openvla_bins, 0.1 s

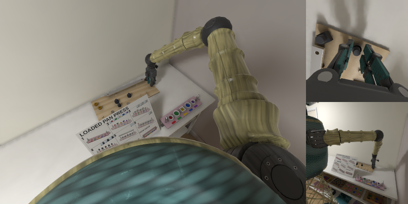R -14 -172 1108, 0 58 81, 60 65 -47, 28. Base. Head -20 54. Camera 853, 0 -58 -81

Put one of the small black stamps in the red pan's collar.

128 128 128 128 128 128 63 128 128 128 128 128
